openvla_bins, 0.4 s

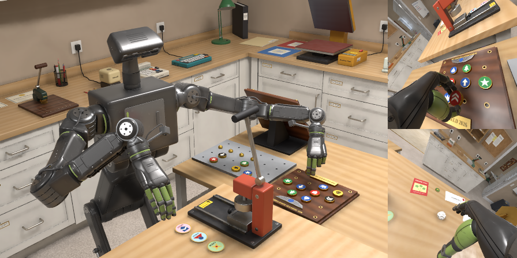R -95 208 1299, 4 91 40, 59 30 -74, 96, tips 15 -12 123, 21 106 124, 4 106 125, -13 107 122, -28 104 102. L 479 169 1913, 3 92 40, 21 -40 89, 33, tips 14 -21 124, 24 -69 125, 6 -68 125, -10 -43 56, -22 -42 51. Base. Camera 1822, -4 -92 -40

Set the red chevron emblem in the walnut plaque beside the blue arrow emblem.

128 128 128 128 128 128 255 128 128 128 128 128 128 128 128 128 128 128 128 128 128 128 128 137 132 128 125 127 46 128 128 128 128 128 128 128 128 128 128 128 128 128 128 128 128 128 128
